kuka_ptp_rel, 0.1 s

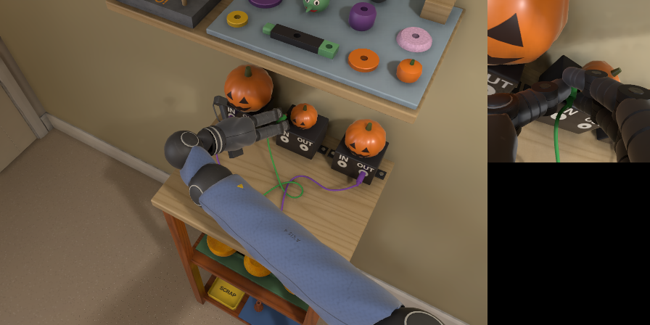R joints 67 10 -88 76 23 -94 125, 1051 27 95, 80 -47 -38, -16 -77 61, 0, tips 0 -9 176, 15 3 176, -15 16 180. Torso joints 653. Base. Camera 415 -138 864, 53 21 -82, 33 -95 -3

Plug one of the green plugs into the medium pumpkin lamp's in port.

PTP_REL {A1 0.44, A2 0.70, A3 -0.79, A4 2.05, A5 0.41, A6 -1.48, A7 0.20}
SET_thumb({thumb_x 0.0, thumb_y -3.1, thumb_z 2.0})
SET_index({index_x 0.0, index_y 2.6, index_z 1.0})
SET_middle({middle_x 0.0, middle_y 1.9, middle_z 2.0})
